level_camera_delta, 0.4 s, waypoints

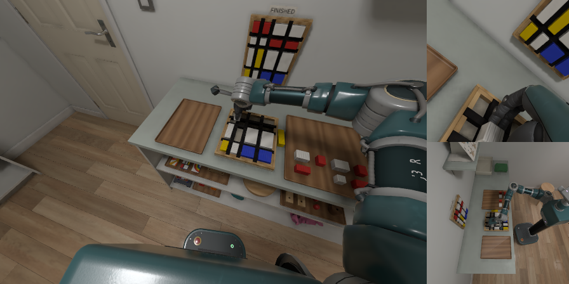R 115 470 491, 1 100 -1, 30 1 95, 24, tips 15 28 124, 24 66 125, 7 66 125, -10 42 56, -22 42 51. Base. Camera 553, 0 81 58, 100 0 0

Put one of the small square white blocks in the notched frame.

R484521515501500500485t502516495i499491497m500492497r500500500l501500500 B500500500
